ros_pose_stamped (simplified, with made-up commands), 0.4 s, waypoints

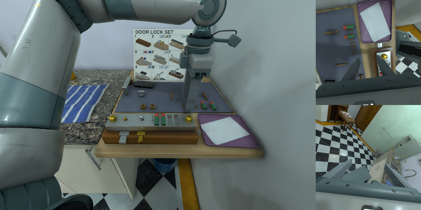R -144 -2 443, -37 78 -51, 60 61 52, 128. L 495 65 93, -1 0 -100, -93 -38 1, 63. Base. Head 22 39. Camera 133 33 350, 72 30 -63, 38 -92 0
right_pose: {position: {x: -0.1441, y: -0.0023, z: 0.4432}, orientation: {x: -0.210, y: -0.842, z: -0.385, w: 0.314}}
right_gripper: {position: 0.1280}
left_pose: {position: {x: 0.4947, y: 0.0650, z: 0.0935}, orientation: {x: 0.830, y: -0.558, z: -0.005, w: 0.002}}
left_gripper: {position: 0.0627}
base: {forward: 0.0000, left: 0.0000, turn_left: 0.000}
head: {pan: 0.391, tilt: 0.676}

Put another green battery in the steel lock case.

right_pose: {position: {x: -0.1446, y: -0.0029, z: 0.4428}, orientation: {x: -0.210, y: -0.842, z: -0.386, w: 0.314}}
left_pose: {position: {x: 0.5914, y: 0.0058, z: 0.0603}, orientation: {x: 0.832, y: -0.555, z: 0.000, w: -0.001}}
base: {forward: -0.0001, left: 0.0000, turn_left: 0.000}
